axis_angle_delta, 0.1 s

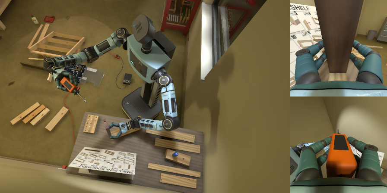R 576 -39 564, -13 99 10, 95 15 -28, 33, tips 19 -22 128, 19 27 130, -19 25 131, -19 -24 131. L 541 218 160, 94 -32 -9, -32 -95 2, 56, tips 20 35 130, 19 -37 131, -19 -37 131, -19 35 131. Base. Camera 577 520 1441, -31 -27 -91, -78 63 8

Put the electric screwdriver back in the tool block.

right position: 0.0 0.0 0.1; rotation: 0.70 -0.60 0.39 0.1; gripper: 1.8; thumb: -0.1 3.9 -2.3; index: 0.0 -5.8 -4.7; middle: 0.0 -5.5 -4.7; ring: 0.0 5.5 -4.7
left position: -0.1 0.0 -1.4; rotation: 0.44 0.87 0.19 1.0; gripper: 4.2; thumb: -0.1 -4.4 -2.0; index: -0.1 6.3 -4.1; middle: -0.1 6.3 -4.1; ring: -0.1 -6.1 -4.1
base: 0.0 0.0 0.0
